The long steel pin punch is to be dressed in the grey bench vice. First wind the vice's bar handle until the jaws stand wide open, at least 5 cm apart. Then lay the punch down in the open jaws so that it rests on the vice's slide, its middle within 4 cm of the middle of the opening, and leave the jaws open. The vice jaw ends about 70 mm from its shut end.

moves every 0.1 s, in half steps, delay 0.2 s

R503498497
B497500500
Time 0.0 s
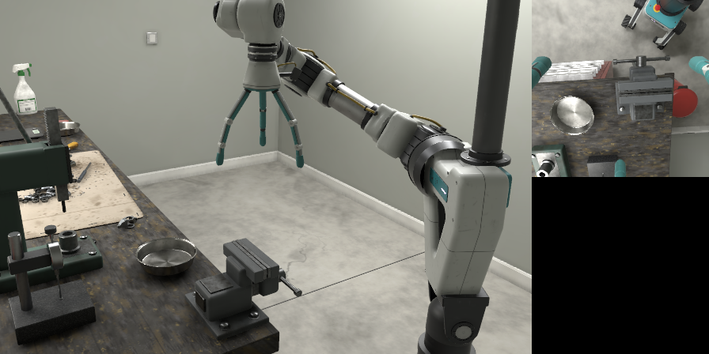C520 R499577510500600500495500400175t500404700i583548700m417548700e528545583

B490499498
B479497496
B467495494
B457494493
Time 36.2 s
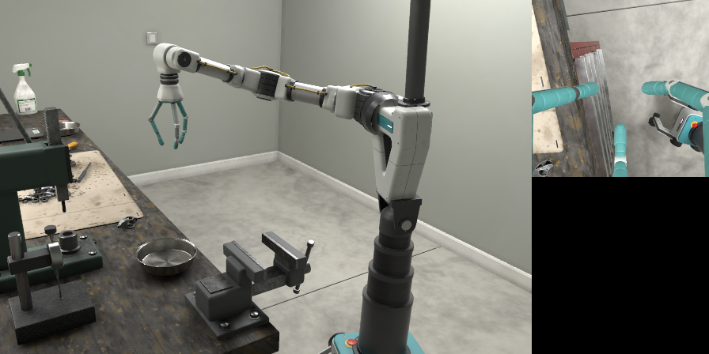C520 R417618664500600500600500492059t500464699i531518700m469518699e498572698

B545442521
B544444521
B542446520
B540448519
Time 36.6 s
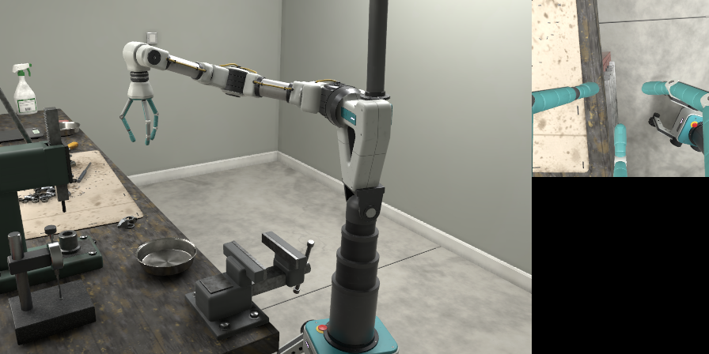C520 R388618673501600500600499499059t500464699i531518700m469518699e470572712

B538450518
B536453517
B534456516
B532459515
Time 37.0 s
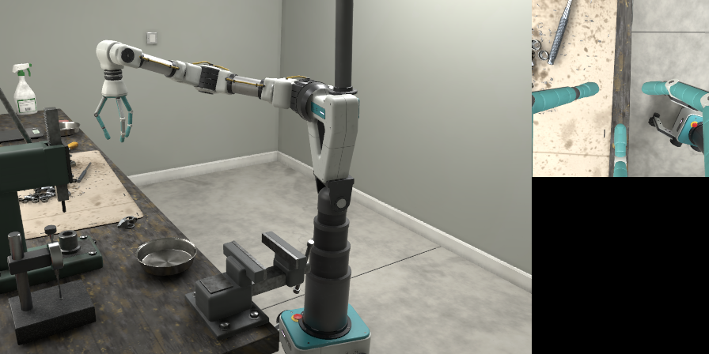C520 R368618679501600500600499503059t500464699i531518700m469518699e445572722

B530462514
B527466513
B524469512
R506496498 B521473511
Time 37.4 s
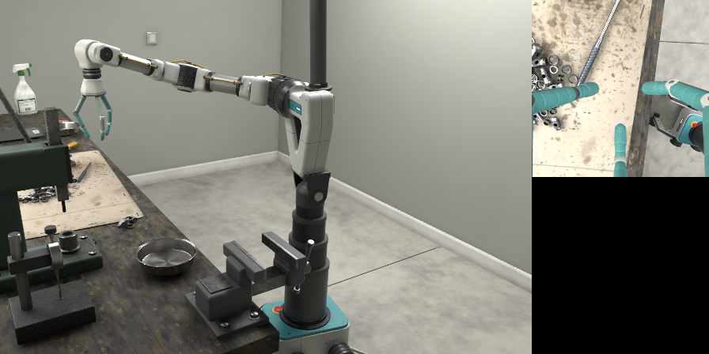C520 R350618683501600500600499508059t500464699i531518700m469518699e425572729

B518476509
B515480507
B512484506
B509488504
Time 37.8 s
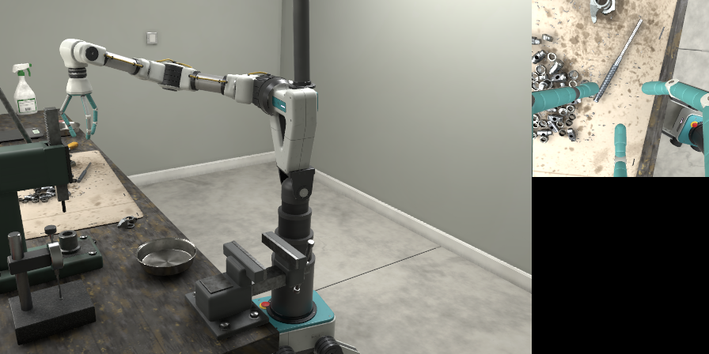C520 R339618685501600500599499510059t500464699i531518700m469518699e412572733

B506492503
B503496501
hold
hold
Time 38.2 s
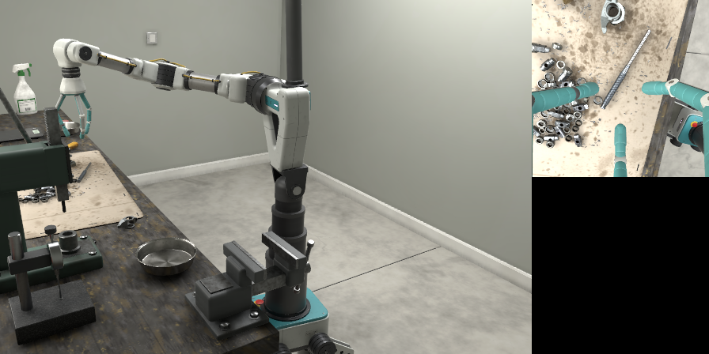C520 R335618686501600500599499511059t500464699i531518700m469518699e408572735

hold
hold
hold
hold
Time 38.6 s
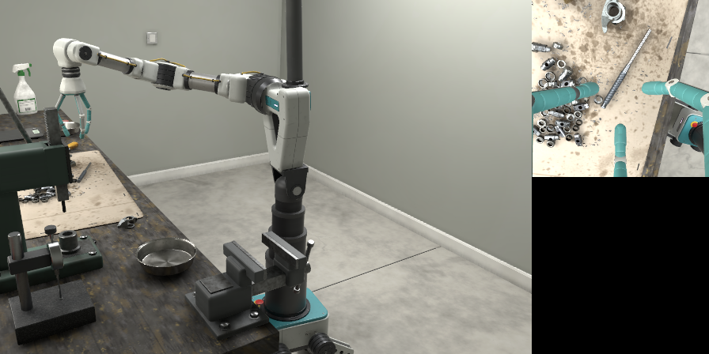C520 R335617685500600500599500511059t500464699i531518700m469518699e408572735

hold
hold
R506522498t500501500i499499500m501499500e502500509
R510550496t500507500i494497500m506497500e503506516
R512584495t500512500i489494500m510494500
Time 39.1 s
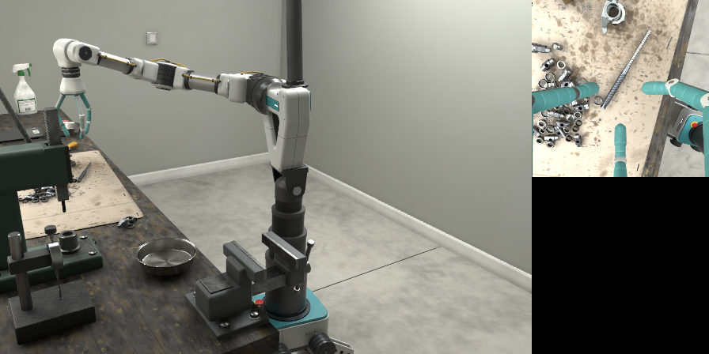C520 R335618685500600500599500511059t500464699i531518700m469518699e408572735

R513600494t500512500i489494500m510494500
R515608493500502500500t500507499i491495498m509495498
R513604494t500501500i499499500m501500500
R512594495t500503499i496498499m504498499
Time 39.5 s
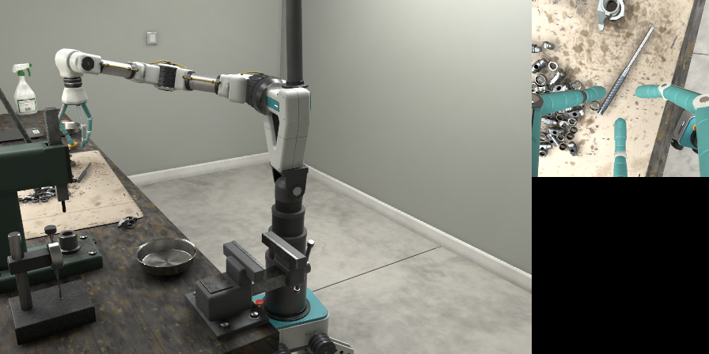C520 R336631685501600500599499511035t500477699i521512700m479512699e409577739

R509584498t500511497i487492496m513493496
R506572498t500502500i498499500m502499500e505530506
R505560496t500496502i505503502m496502502e503520503
R503546497t500493502e501514502
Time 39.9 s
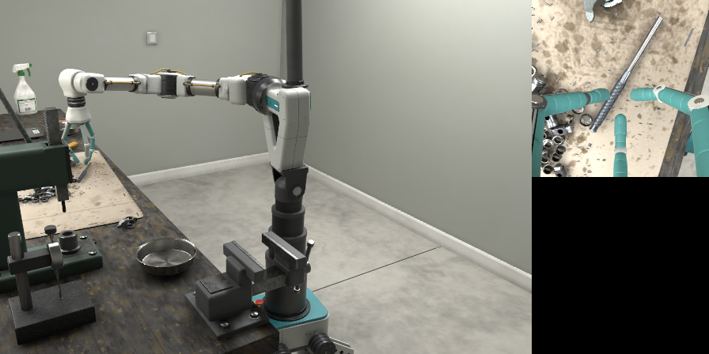C520 R337646685501600500599499510015t500484697i511506697m488507696e410584741

R503534497e503518500
R504520499e503516500
Re502510499
hold
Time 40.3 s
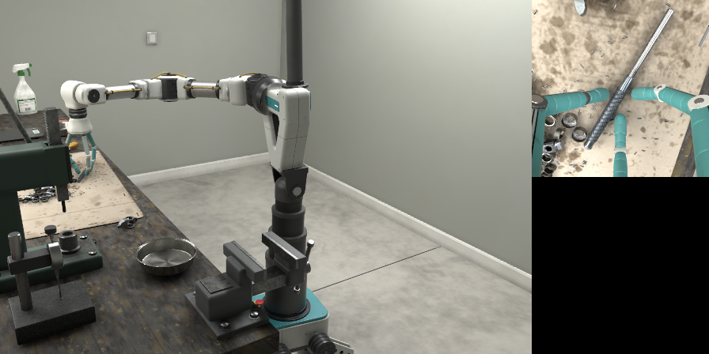C520 R337654684501600500599499510031t500478699i519511699m481511699e410586741

hold
R502502499t500502500i498499500m502499500
Rt500504500i496498500m504498500
Rt500504500
Rt500504500i496498500m504498500
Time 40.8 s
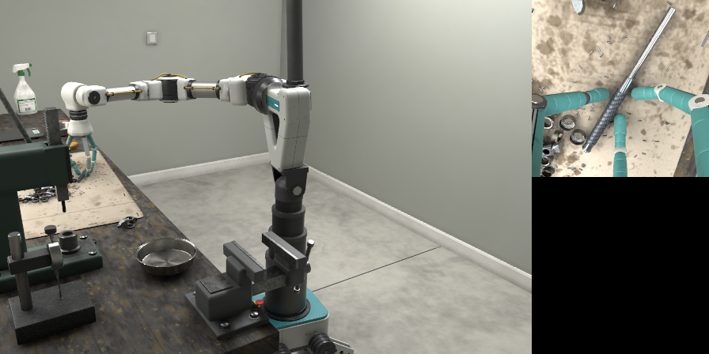C520 R338654684501600500599499510030t500479699i519511699m481510699e410586741

Rt500504500i496498500m504498500
Rt500505500i496498500m504498500
Rt500505500i496498500m504498500
Rt500499500i496498500m500499500
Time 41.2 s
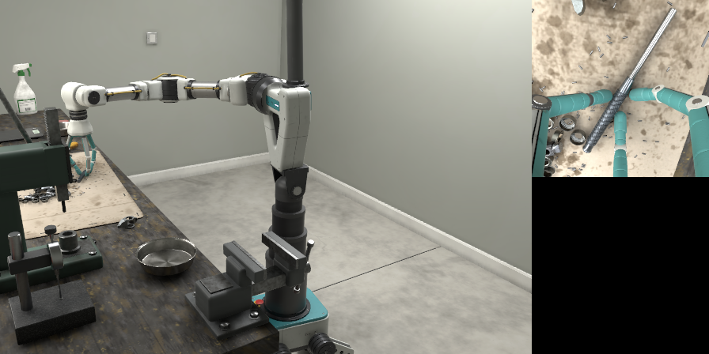C520 R337654684500600500599500510022t500483699i516509699m485509699e410586741

Rt500506498i493496498m507495498
Rt500517493i479488491m521487491
Rt500529488i468481484m533481483
Rt500531486i472480484m529479483
R506498498500500500500t500532487i478479487m524479486
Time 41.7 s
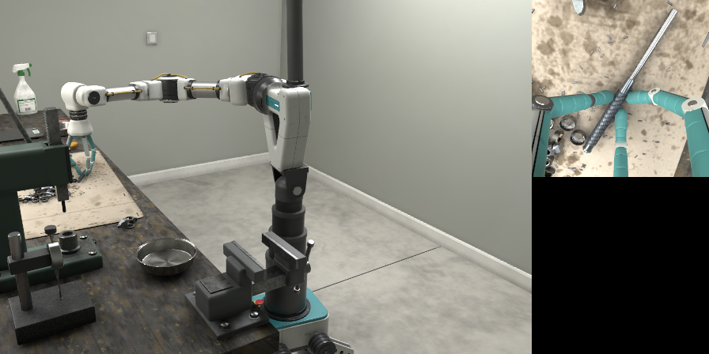C520 R337655684500600500599500510007t500486698i505507696m496507697e410586741

R506494500t500529488i474480484m527480484
R505488506
R504486523
R501486541
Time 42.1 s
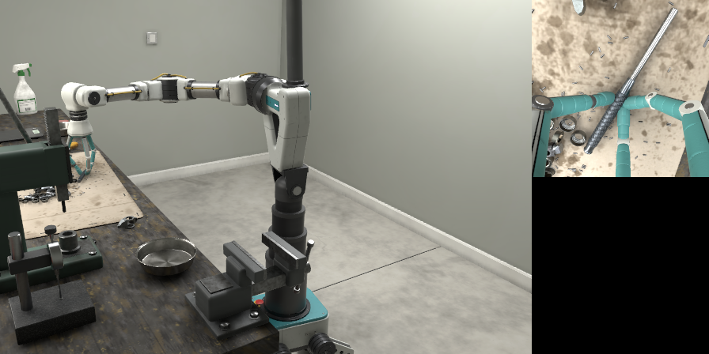C520 R338655685500600500599500510007t500487698i504507696m496507696e410586742

R500490555
R501494562
R501494560
R503494556
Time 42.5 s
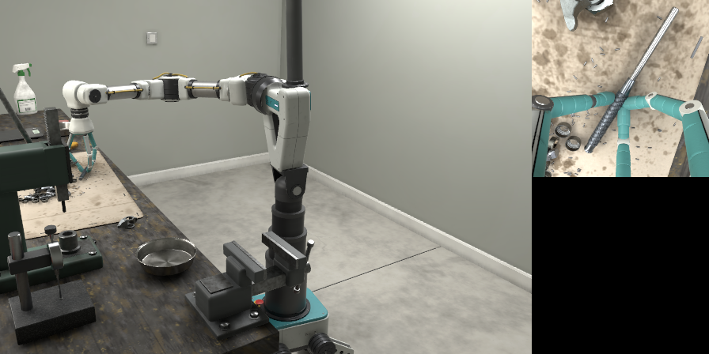C520 R337653691500600500599500510007t500487698i504507696m496507696e412586746

R502496546
R502500536
R503504521
R502506511
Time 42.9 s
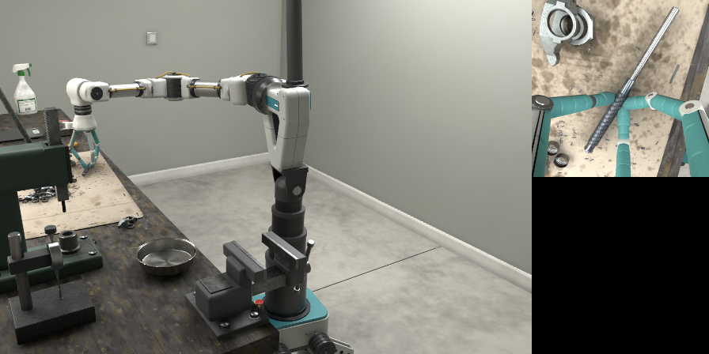C520 R337653699500600500599500510007t500487698i504507696m496507696e414586751

R504506505
hold
hold
hold
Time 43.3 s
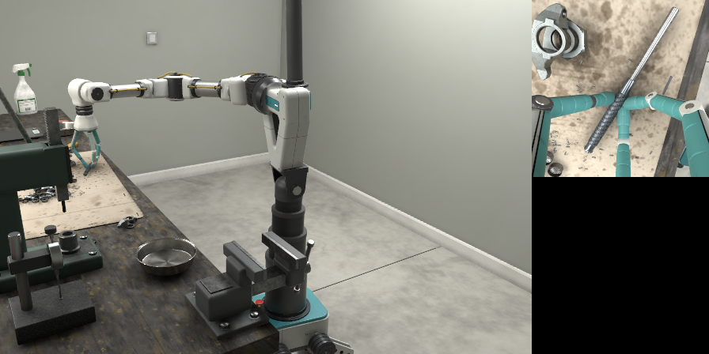C520 R337655702500600500599500510007t500487698i504507696m496507696e415586752

Rt500515495i486490493m514489493
Rt500500501i500500501m500500501
Rt500499500i501500500m499500500
Rt500498500i501500500m499500500
Rt500498499i501500499m499500499
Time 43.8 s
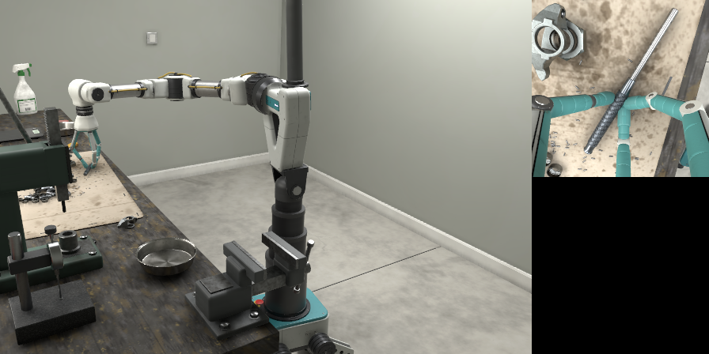C520 R337654702500600500599500510011t500485699i506509697m495509698e415586752

Rt500497500i502500500m498500500
Rt500491501i511504501m488504501
Rt500488502i515504502m484504502
Rt500488502i511503502m488503502
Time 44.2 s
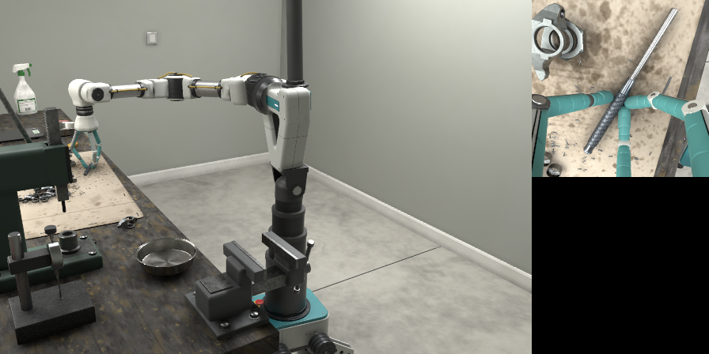C520 R337655702500600500599500510017t500482698i509510697m491510697e415586752

Rt500490501m493501501
Rt500497501i502500501m497500501
Rt500504500i497497500m503497500
R503498497t500512498i490493497m511493497
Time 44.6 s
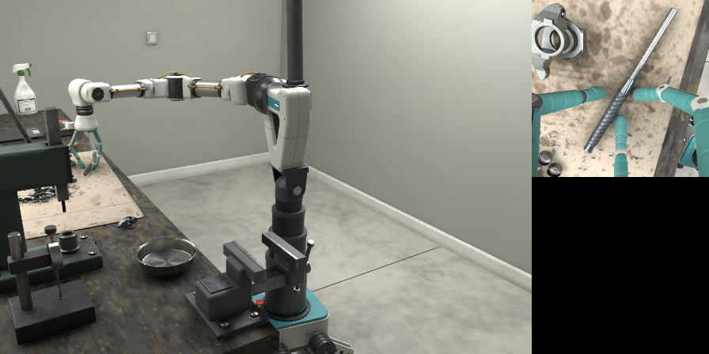C520 R337654702500600500599500510038t500471699i520513699m480512699e415586752

R503492495t500519495i481488493m520488493
R504490486t500515496i485491495m515491495
R505488472t500493503i512506504m488506504e494494487
R507490459t500491503i519509506m481509506e487492479
